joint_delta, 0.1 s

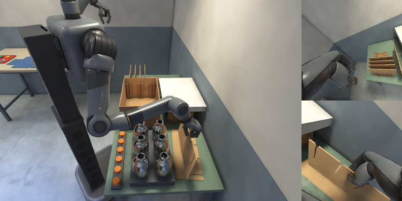R joints -27 19 16 116 12 -67 27, 347 -499 171, -9 6 -99, 79 -60 -11, 0, tips 19 38 123, 24 54 124, 6 54 121, -13 40 67. L joints -4 61 46 131 75 -104 19, 408 449 567, 0 0 -100, -100 0 0, 22, tips 17 -28 123, 25 -66 124, 6 -66 125, -13 -40 67. Torso joints 792. Base. Camera -174 -799 832, 51 61 -61, 77 -64 1

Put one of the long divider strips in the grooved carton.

R499500500500499501500500t502513495i499488495m500492496r500500499 L500500499500500500500501t500501500i500500500m500500500r500500500 B500500500
